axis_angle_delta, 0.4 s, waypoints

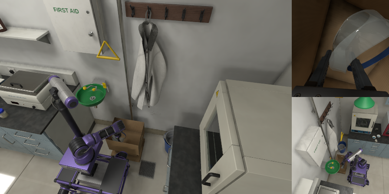R 105 427 347, 10 3 -99, -28 96 0, 44. Camera 597 -403 2047, -14 68 -72, 98 20 0

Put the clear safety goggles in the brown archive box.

position: 0.1 0.0 -5.5; rotation: 1.00 0.04 0.04 0.4; gripper: 4.1
